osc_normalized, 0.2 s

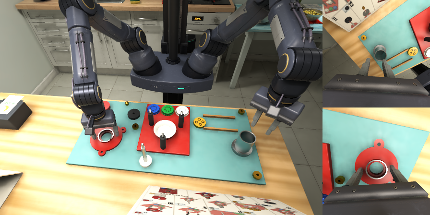R 533 -232 895, 0 0 -100, 26 -96 0, 80. L 547 317 1043, 0 0 -100, -61 -79 0, 36. Base. Camera 912 59 1495, -67 -10 -73, -12 99 -3

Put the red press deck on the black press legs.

[0.000, 0.000, 0.000, 0.000, 0.000, 0.000, 0.09, 0.000, 0.000, 0.000, 0.000, 0.000, 0.000, 0.35, 0.000, 0.000, 0.000]
